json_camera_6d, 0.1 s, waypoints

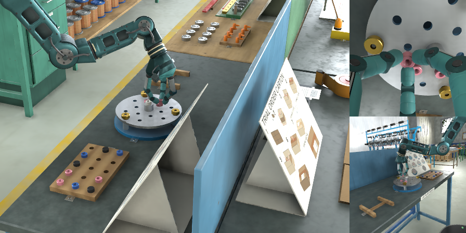R -45 -59 1768, -1 87 50, -77 -33 55, 14, tips 0 -16 152, 13 8 152, -13 8 152. Base. Camera 940, 1 -86 -50
{"arm": {"position": [-0.045, -0.059, 1.768], "rotation": [-0.638, 0.381, -0.669, -0.770, -0.326, 0.548], "gripper": 0.014, "thumb": [0.000, -0.016, 0.152], "index": [0.013, 0.008, 0.152], "middle": [-0.013, 0.008, 0.152]}, "base": [0.000, 0.000, 0.000]}

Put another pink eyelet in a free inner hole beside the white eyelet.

{"arm": {"position": [-0.045, -0.035, 1.782], "rotation": [-0.638, 0.382, -0.669, -0.770, -0.326, 0.548], "gripper": 0.000, "thumb": [0.000, -0.005, 0.145], "index": [-0.001, 0.000, 0.144], "middle": [0.002, -0.001, 0.143]}, "base": [0.000, 0.000, -0.001]}
